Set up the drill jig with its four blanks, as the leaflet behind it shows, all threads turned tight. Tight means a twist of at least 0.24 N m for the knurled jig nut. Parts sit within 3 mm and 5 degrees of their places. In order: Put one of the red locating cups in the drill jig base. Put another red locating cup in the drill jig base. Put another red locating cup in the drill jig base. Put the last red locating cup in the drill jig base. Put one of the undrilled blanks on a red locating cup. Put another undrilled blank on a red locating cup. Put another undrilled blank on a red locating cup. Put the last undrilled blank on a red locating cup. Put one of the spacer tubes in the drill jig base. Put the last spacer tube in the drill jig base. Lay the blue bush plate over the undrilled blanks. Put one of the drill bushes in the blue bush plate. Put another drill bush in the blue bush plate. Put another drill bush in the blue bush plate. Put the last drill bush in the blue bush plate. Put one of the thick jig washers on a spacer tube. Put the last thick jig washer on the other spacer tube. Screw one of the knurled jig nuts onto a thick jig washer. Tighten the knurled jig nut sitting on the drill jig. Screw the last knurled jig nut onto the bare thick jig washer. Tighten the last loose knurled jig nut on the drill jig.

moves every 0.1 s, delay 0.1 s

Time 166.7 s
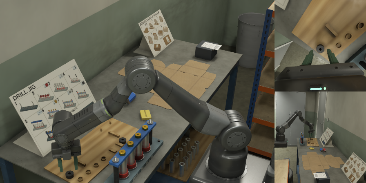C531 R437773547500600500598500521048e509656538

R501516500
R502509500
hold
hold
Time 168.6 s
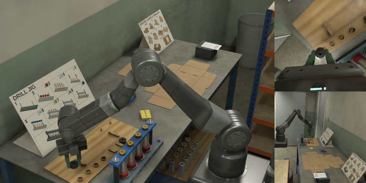C531 R445763545500600500589500545033e518646537

R549466489500454500500
R551469488500454499500
R552471488500457499500
R548475489500465499500
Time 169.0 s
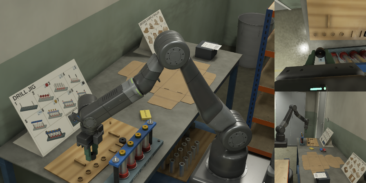C531 R465748541499600500542500591033e537630536

R542480491500474499500
R532487493499484499500
R523494495499492500500
R513502497
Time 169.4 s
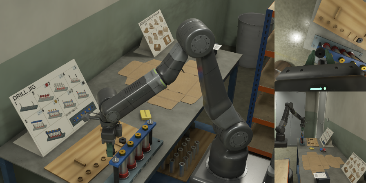C531 R482739537500600500503500600033e553621537

R505507499
hold
hold
R501499501
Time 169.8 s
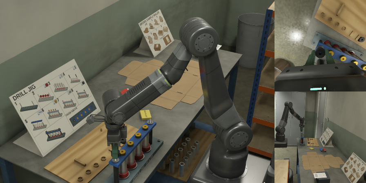C531 R486741536500600500500500600033e555621537

hold
R501500500
R501504500
R501507501
R501507501
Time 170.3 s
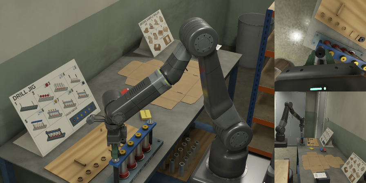C531 R486742536500600500501500600033e554621536

R501505500
R501503500
hold
hold
